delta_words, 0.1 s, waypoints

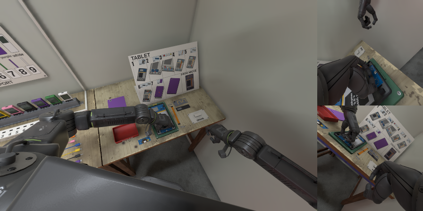R 248 579 224, -2 100 4, -36 -5 93, 3, tips 14 28 90, 15 51 92, 5 36 62, -8 34 56, -18 32 50. L 35 627 293, 7 100 -1, -96 6 -27, 2, tips 15 -28 90, 16 -48 92, 6 -37 54, -8 -34 50, -18 -34 45. Base. Head 13 54. Camera 642, 0 81 58, 100 0 0

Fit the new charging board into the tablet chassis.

R right 0 tipaway 0 open 1t500500500i500500500m500500500r500500500l500500500 L up 3 near 1 ccw 2 close 2t501492496i501509495m500499499r500499498l500500499 B500500500 E497501
